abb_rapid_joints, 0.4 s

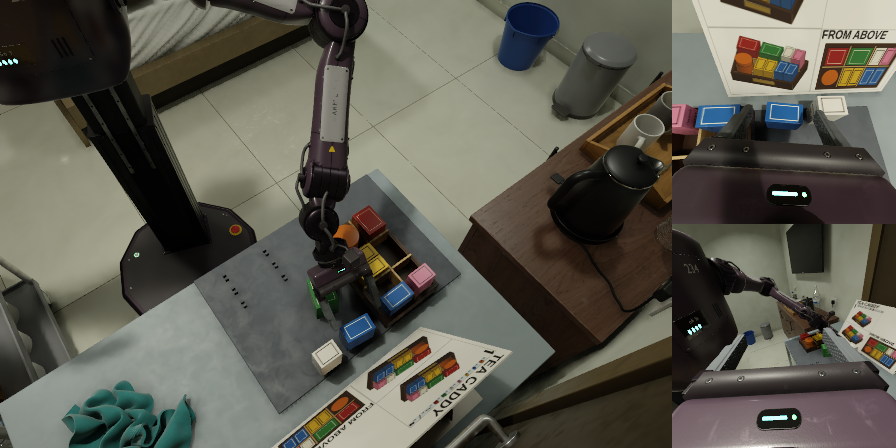R joints 37 97 -55 137 -2 52 -104, 320 -98 477, -8 99 -7, 99 7 -11, 110. L joints 43 68 -82 90 -6 -31 -82, 574 417 119, 70 16 -70, 22 -97 0, 88. Torso joints 896. Base. Camera 845 272 1015, -46 16 -87, 29 96 2
T_ROB_R: MoveAbsJ [37.3,96.8,-55.3,136.5,-2.4,52.2,-104.0], vmax, fine, tool0;
T_ROB_R: g_MoveTo 110.0;
T_ROB_L: MoveAbsJ [43.3,68.2,-82.0,89.7,-5.9,-30.7,-81.7], vmax, fine, tool0;
T_ROB_L: g_MoveTo 88.5;
Set_torso [896.4];
Set_base [0.0,0.0,0.0];

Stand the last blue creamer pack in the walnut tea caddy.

T_ROB_R: MoveAbsJ [37.3,96.7,-55.3,136.5,-2.5,52.3,-104.0], vmax, fine, tool0;
T_ROB_L: MoveAbsJ [43.3,67.5,-82.0,89.0,-5.8,-30.6,-81.8], vmax, fine, tool0;
Set_base [-0.2,0.0,0.0];
